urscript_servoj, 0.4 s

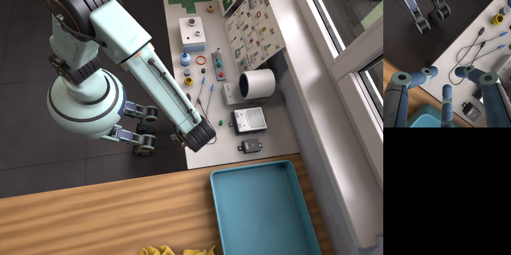R joints 35 21 102 20 67 -73, 352 -191 204, -10 34 -93, 90 44 6, 33, tips 0 -26 147, 21 12 147, -21 12 147. Torso joints 198. Base. Camera 352 -428 913, 2 33 -94, 100 2 3
servoj([0.6171, 0.3595, 1.7888, 0.3507, 1.1672, -1.2784])
rq_move(195)
set_thumb([0.000, -0.026, 0.147])
set_index([0.021, 0.012, 0.147])
set_middle([-0.021, 0.012, 0.147])
set_torso([0.198])
set_base([0.000, 0.000, 0.0000])

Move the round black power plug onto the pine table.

servoj([0.5672, 0.4395, 1.7455, 0.4091, 1.1947, -0.9790])
rq_move(255)
set_thumb([0.000, -0.010, 0.141])
set_index([0.001, 0.000, 0.137])
set_middle([-0.001, 0.000, 0.137])
